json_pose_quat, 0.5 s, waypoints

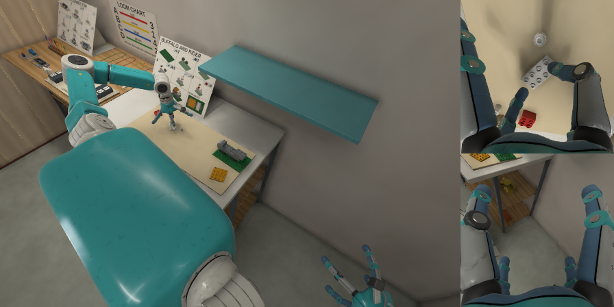R 301 -428 230, 57 65 -50, 50 -76 -42, 126, tips 0 -73 123, 72 0 123, 0 72 123, -72 0 123. L 410 470 57, 10 -3 -99, -51 -86 -3, 40, tips 0 27 123, 93 0 112, 0 -26 123, -94 0 111. Base. Camera -31 -290 827, 49 41 -76, 70 -71 7
{"right": {"position": [0.301, -0.428, 0.230], "rotation": [0.316, -0.852, -0.147, -0.391], "gripper": 0.126, "thumb": [0.000, -0.073, 0.123], "index": [0.072, 0.000, 0.123], "middle": [0.000, 0.072, 0.123], "ring": [-0.072, 0.000, 0.123]}, "left": {"position": [0.410, 0.470, 0.057], "rotation": [0.001, 0.963, -0.263, 0.053], "gripper": 0.040, "thumb": [0.000, 0.027, 0.123], "index": [0.093, 0.000, 0.112], "middle": [0.000, -0.026, 0.123], "ring": [-0.094, 0.000, 0.111]}, "base": [0.000, 0.000, 0.000]}

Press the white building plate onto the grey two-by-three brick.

{"right": {"position": [0.302, -0.428, 0.229]}, "left": {"position": [0.407, 0.481, 0.053], "rotation": [0.011, 0.968, -0.248, 0.048], "index": [0.094, 0.000, 0.110], "ring": [-0.097, 0.000, 0.108]}}
